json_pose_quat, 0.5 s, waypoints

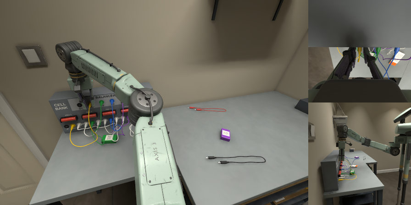R 666 471 183, 8 5 -100, 52 -86 0, 20. Base. Camera 242 24 519, 82 23 -53, 27 -96 0
{"arm": {"position": [0.666, 0.471, 0.183], "rotation": [0.012, -0.962, -0.269, -0.048], "gripper": 0.020}, "base": [0.000, 0.000, 0.000]}

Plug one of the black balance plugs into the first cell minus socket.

{"arm": {"position": [0.656, 0.427, 0.213], "rotation": [0.028, -0.952, -0.296, -0.070]}, "base": [0.000, 0.001, 0.000]}
